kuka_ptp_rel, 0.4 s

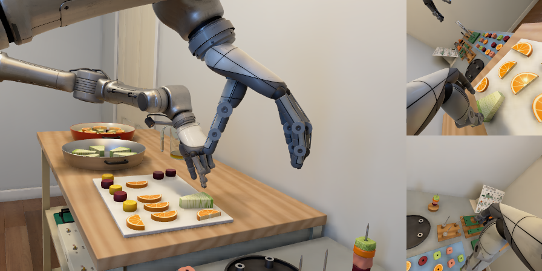R joints -5 95 25 89 -110 83 -138, 502 -663 272, 0 0 -100, 71 -71 0, 104, tips 9 -10 133, 25 112 135, 7 113 135, -11 113 131. L joints 81 10 -71 75 75 -50 -18, 658 -242 85, 26 -1 -97, 6 100 0, 32, tips 13 -17 134, 16 -84 135, 7 -47 80, -11 -44 71. Torso joints 716. Base. Camera 187 -1065 385, 49 85 -19, 87 -49 7

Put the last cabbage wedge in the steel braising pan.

R: PTP_REL {A1 -0.06, A2 -0.04, A3 0.10, A4 0.04, A5 -0.03, A6 0.03, A7 0.00}
L: PTP_REL {A1 -3.20, A2 -1.62, A3 -1.43, A4 -2.42, A5 -1.82, A6 2.76, A7 -2.32}
L: GRIP(29.6)
L: SET_thumb({thumb_x 0.0, thumb_y -3.1, thumb_z 0.0})
L: SET_index({index_x 0.5, index_y 2.2, index_z 0.0})
